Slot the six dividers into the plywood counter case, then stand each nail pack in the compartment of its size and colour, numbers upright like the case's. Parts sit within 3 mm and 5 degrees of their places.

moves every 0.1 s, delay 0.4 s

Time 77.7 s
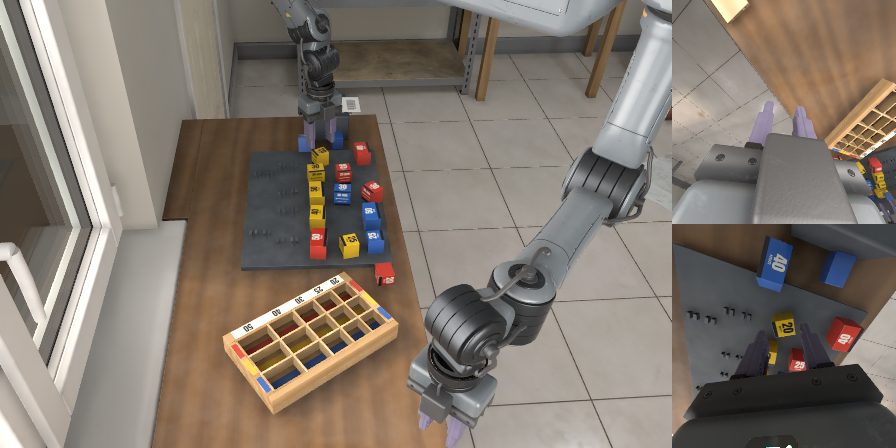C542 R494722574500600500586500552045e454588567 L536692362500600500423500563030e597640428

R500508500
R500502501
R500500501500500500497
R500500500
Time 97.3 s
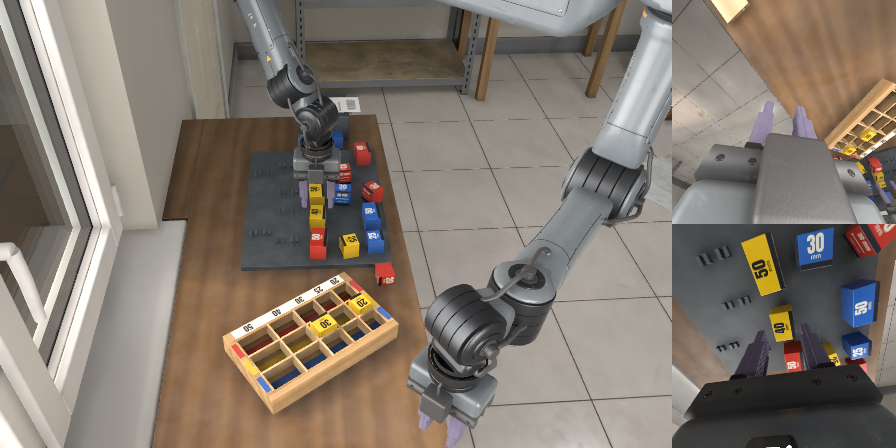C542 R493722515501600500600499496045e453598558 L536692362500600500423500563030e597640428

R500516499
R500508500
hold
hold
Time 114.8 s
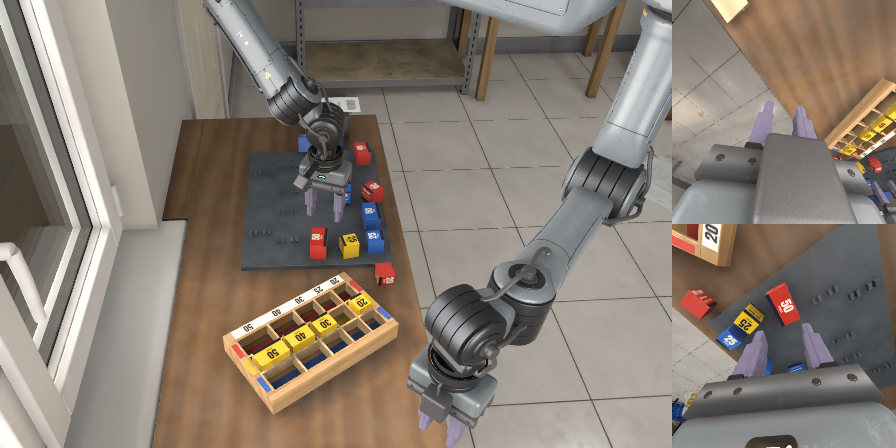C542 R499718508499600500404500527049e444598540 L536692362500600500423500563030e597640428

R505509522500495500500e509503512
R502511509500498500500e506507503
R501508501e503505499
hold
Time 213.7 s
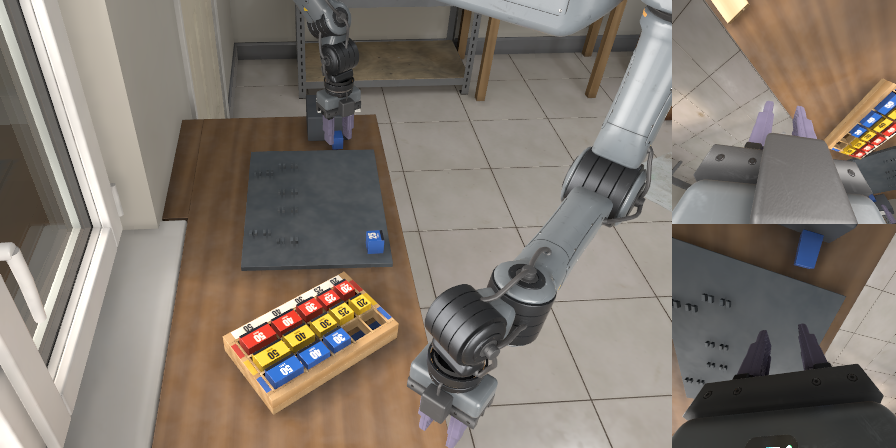C542 R505718580500600500592500540040e460587574 L537692362500600500423500563030e597640428

R500514505
R499507500
hold
R500500500
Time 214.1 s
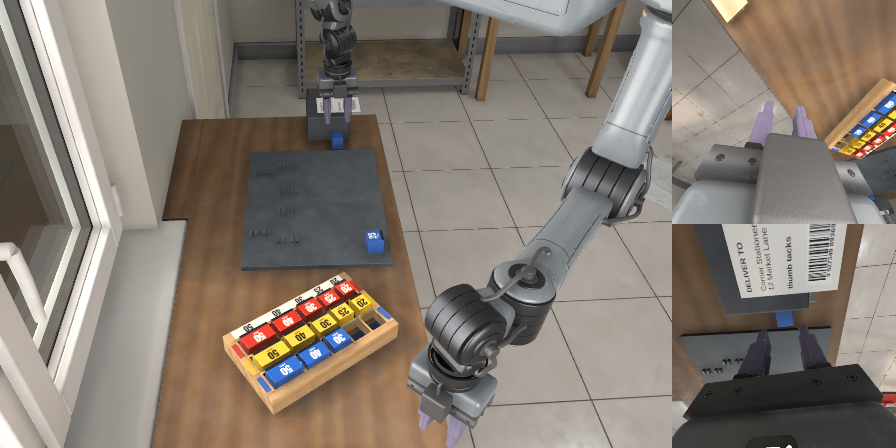C542 R504722598501600500599500514040e466592576 L537692362500600500423500563030e597640428

hold
hold
hold
R500493500
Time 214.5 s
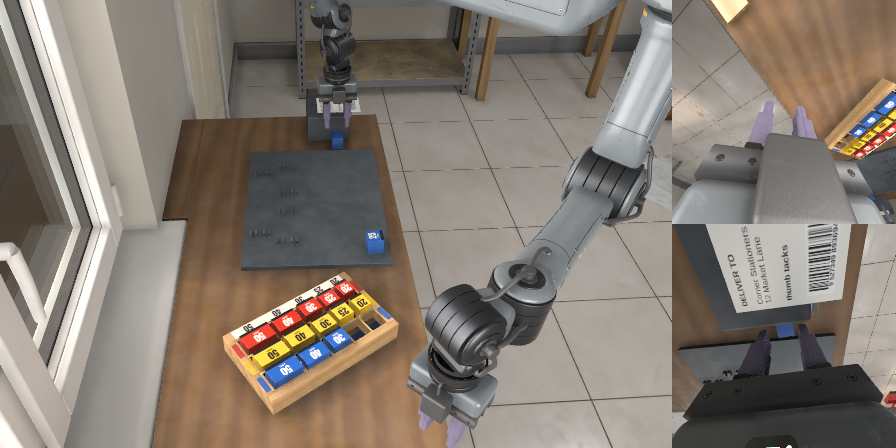C542 R504724599500600501599499512040e466594576 L537692362500600500423500563030e597640428

R500486500
R500484500503500501500
R501487498508500501505
R502493493518501502500
R502497490526501503500
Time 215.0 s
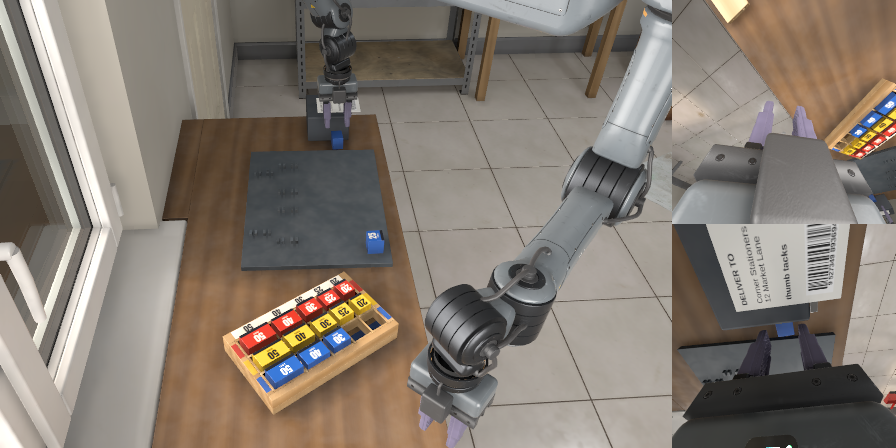C542 R504722599500600501599499512040e465591576 L537692362500600500423500563030e597640428

R502499489526500503500
R502499491522500502500
R503499493521500502500
R501504492521500502500
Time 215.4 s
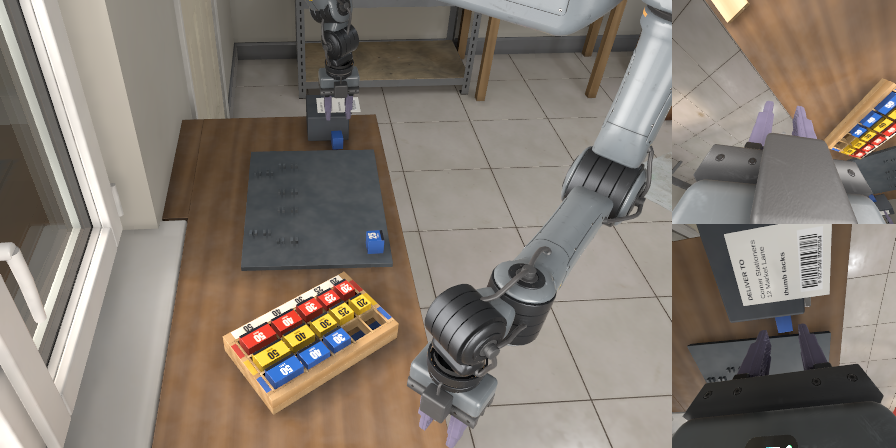C542 R505718597498598520599500511040e460588574 L536692362500600500423500563030e597640428

R500515490520500503500e522542489
R501521492519500503500e532549488
R503523496513501501500
R502522499507501501500
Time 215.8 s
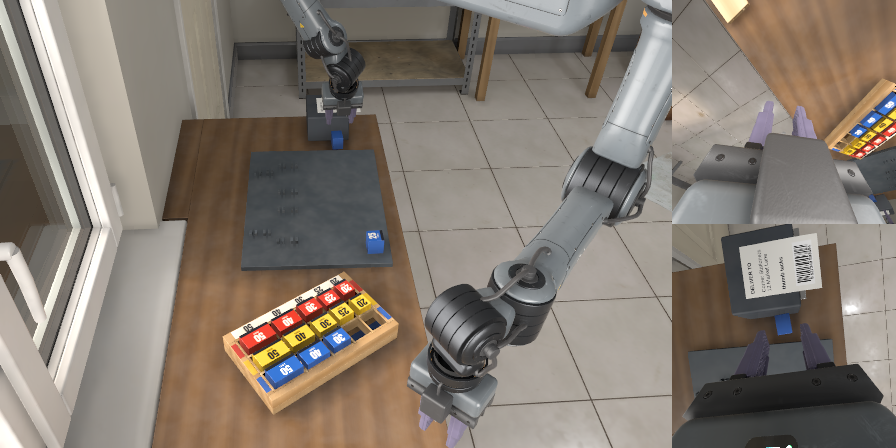C542 R506717594495585552599500511045e461596569 L536692362500600500423500563030e597640428

R500514501
R501505500
R500501500
hold
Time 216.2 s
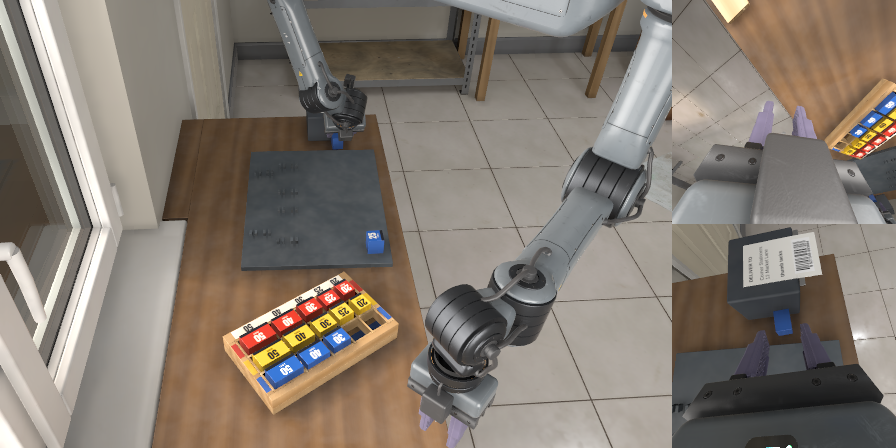C542 R506726590492572569599500511045e472613564 L537692362500600500423500563030e597640428

hold
hold
hold
R500494500
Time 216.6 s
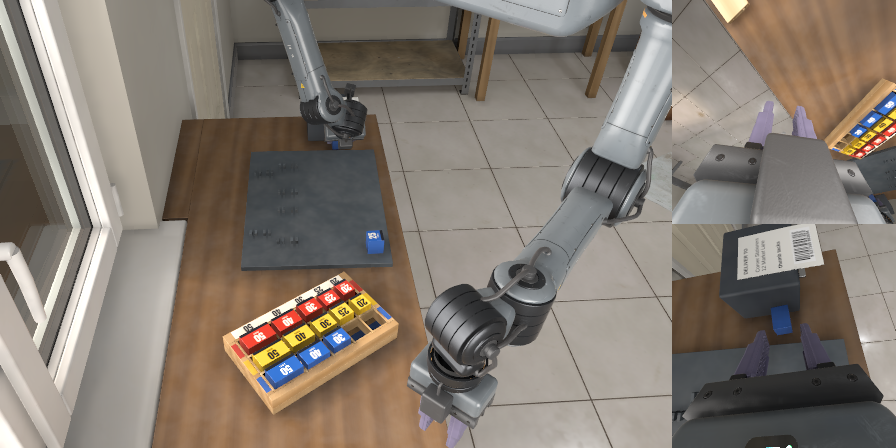C542 R506729590492571570599501511045e473614564 L537692362500600500423500563030e597640428

R500485500
R500474501500499499500
R499468501499498498497
R499477501498493492500
R499489502497486486500
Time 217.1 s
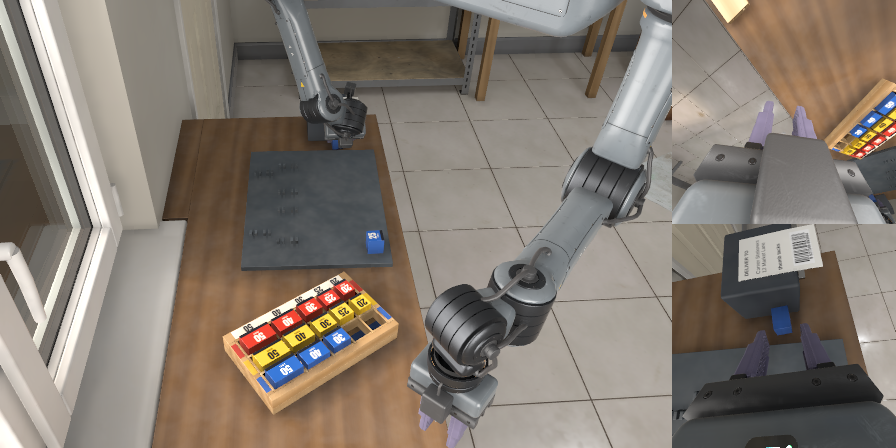C542 R506726590492571570599500511045e472612565 L537692362500600500423500563030e597640428

R500497503496479481500
R500501504494474478500
R499502504493472477500
R499501504493471477500
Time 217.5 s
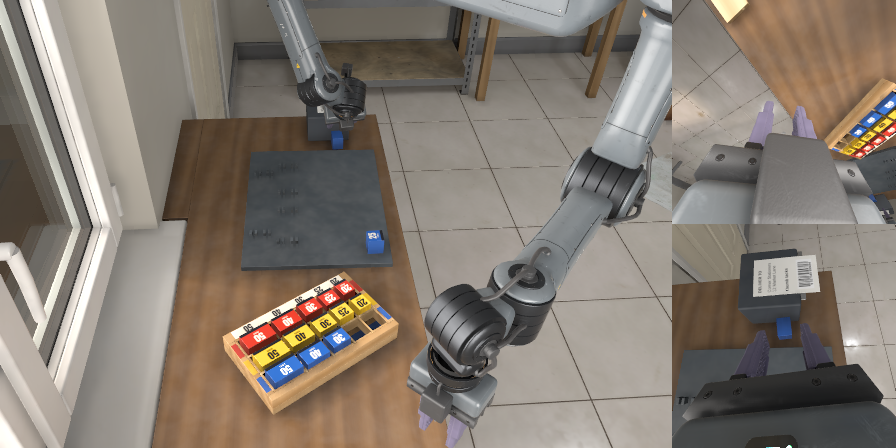C542 R506716591493574567597489523045e466604568 L536692362500600500423500563030e597640428

R499501503494470478500
R499501503493469479500
R500501503493469480497
R499501504493468481500
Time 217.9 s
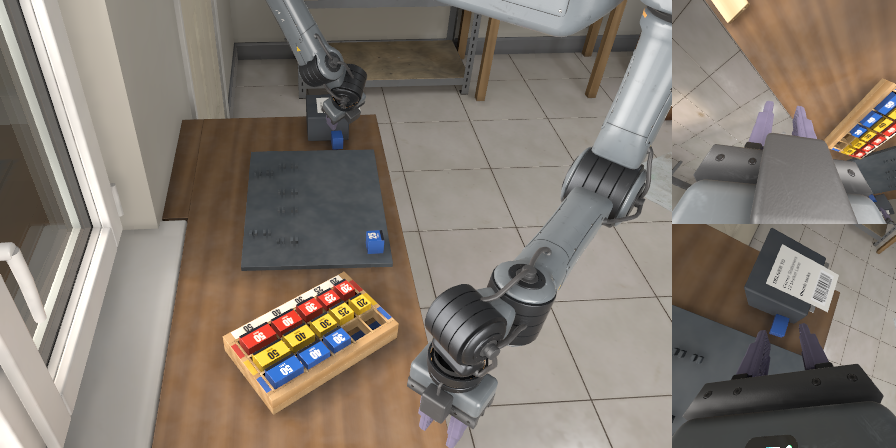C542 R506716593493582557570463561042e460597567 L536692362500600500423500563030e597640428

R499501503493467483500
R499501503492466484500
R500501503492466485500
R499501503492466486500
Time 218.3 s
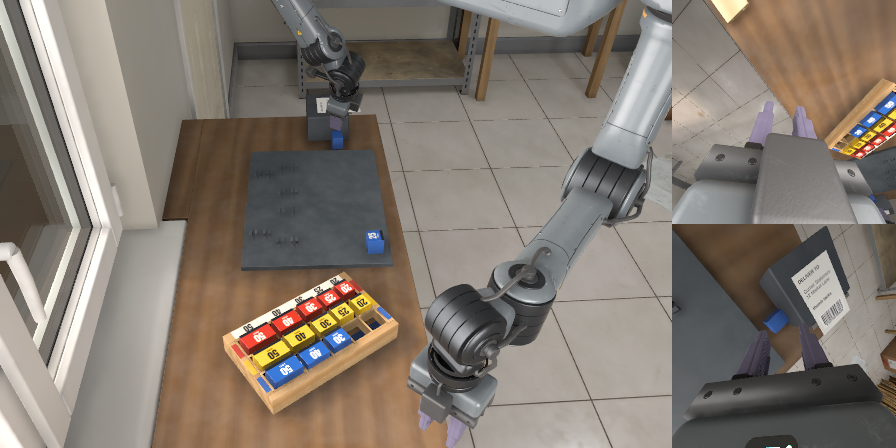C542 R506717594495589546521456587039e457593567 L537692362500600500423500563030e597640428

R499501503492465487500e502497504
R499501503492465489500
R500501504492465490500e505497507
R499501503492464491500e506497508
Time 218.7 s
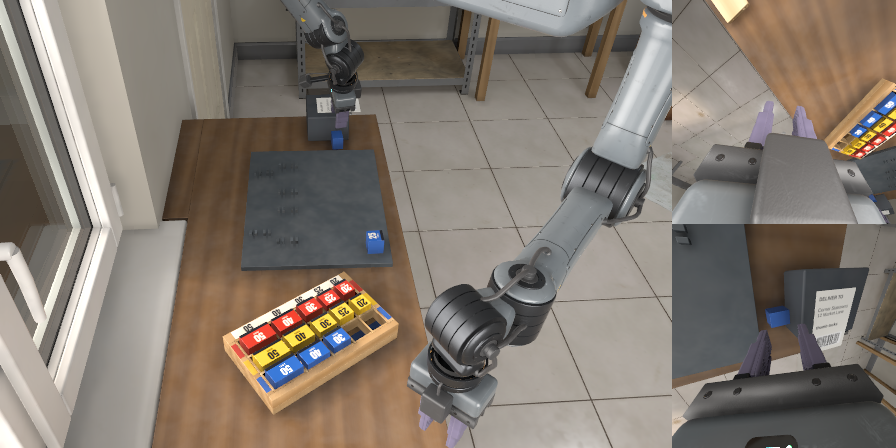C542 R505717596496595532465468588039e456592567 L537692362500600500423500563030e597640428

R499500504492463492500
R499500503492464493500e505501505
R500500503492464495500
R500501503491465496500e507503505
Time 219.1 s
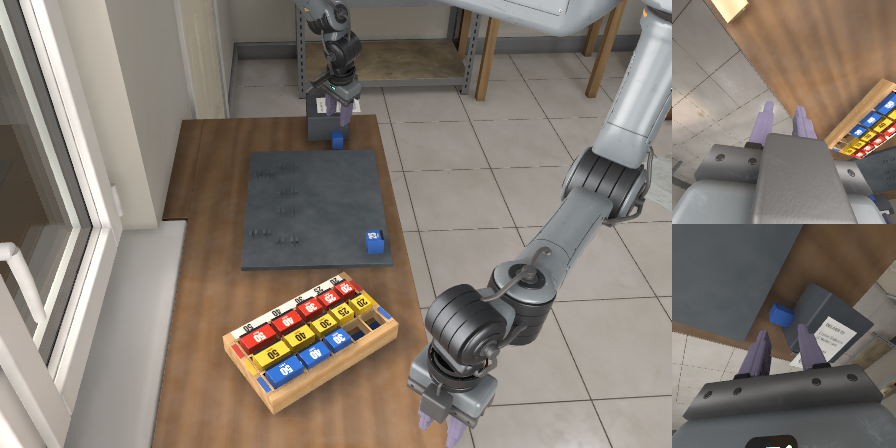C542 R505717597498598519420487559039e458591570 L537692362500600500423500563030e597640428

R500507502492471497500
R499512502495478499500
R500515500497487500500
R500515500
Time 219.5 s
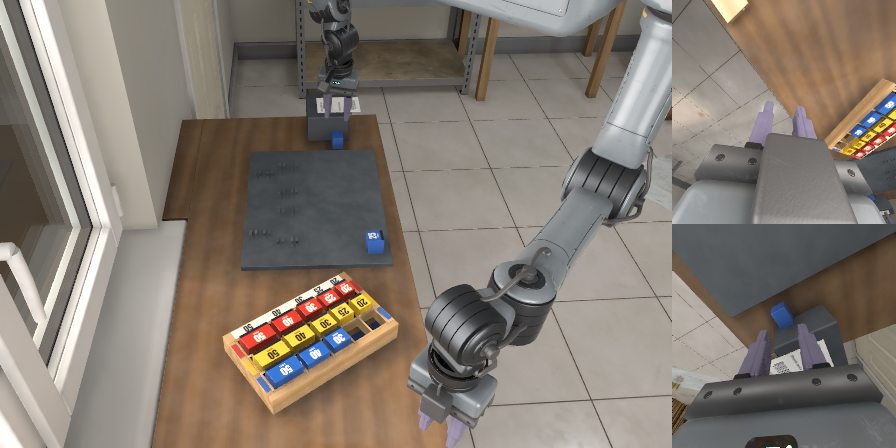C542 R505718598500600505400499509039e460592572 L537692362500600500423500563030e597640428

R500509500
R500502500500500500500
R500500500
hold
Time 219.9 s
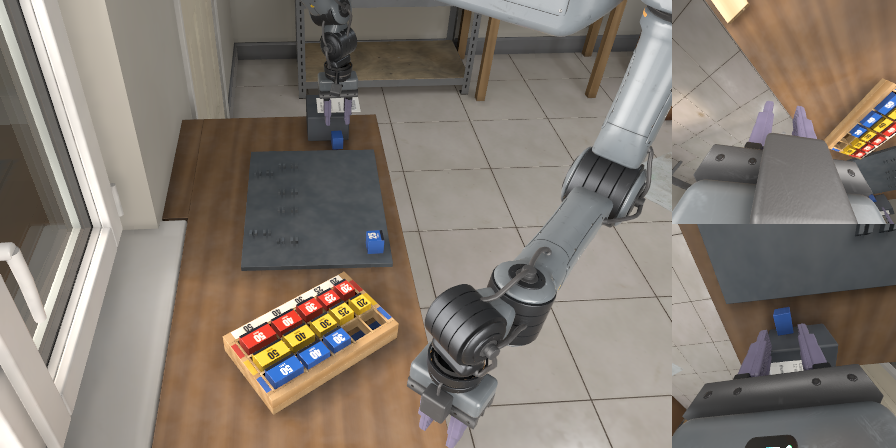C542 R505724599500600500401500488039e464597571 L537692362500600500423500563030e597640428

R500500500
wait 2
R500503500
R500507500500501500500
R501514500
R500519501
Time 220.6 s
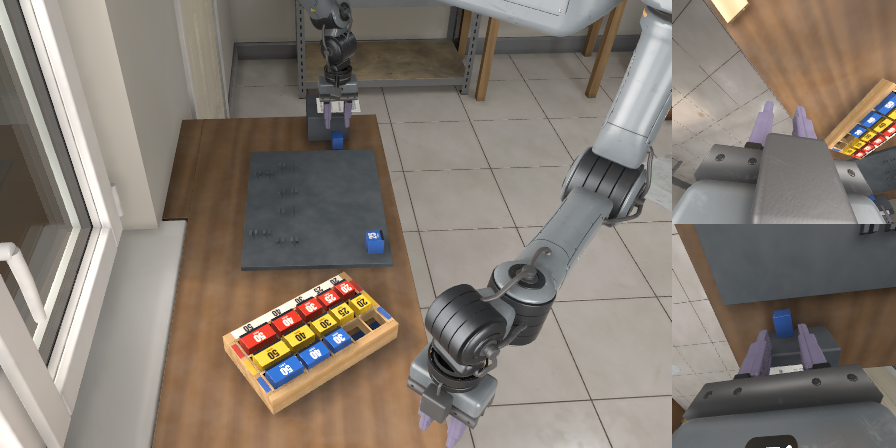C542 R504724599500600500401500487039e464598571 L537692362500600500423500563030e597640428

R500520500
R500516500
R500509500
hold
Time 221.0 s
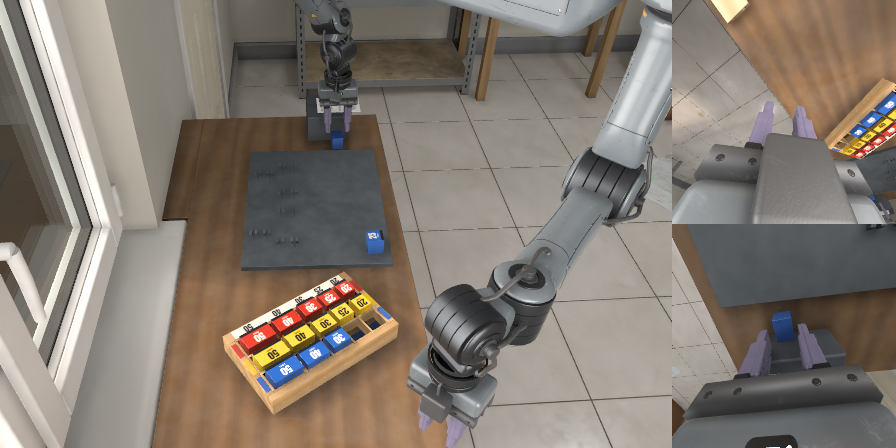C542 R505730599500600500401500488039e467602570 L537692362500600500423500563030e597640428

hold
R500500500500500500497
hold
hold
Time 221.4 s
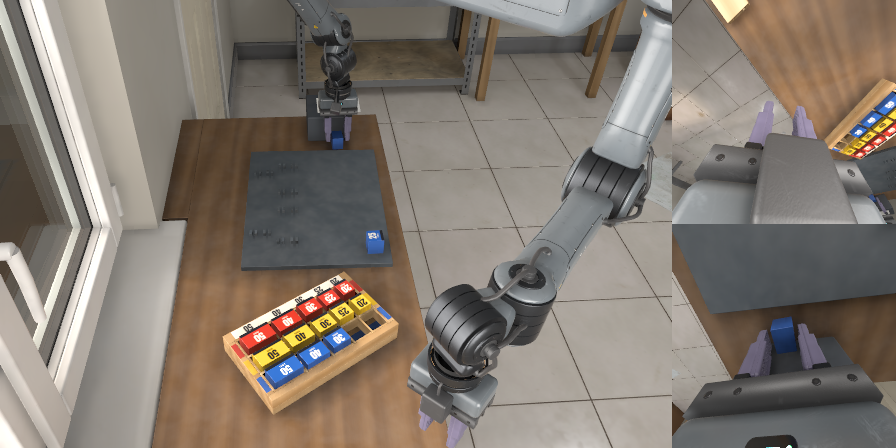C542 R505735599500600500401500488039e470605570 L537692362500600500423500563030e597640428

hold
R500500501500500500497
hold
R500500500500500500497
hold
R500500500500500500497
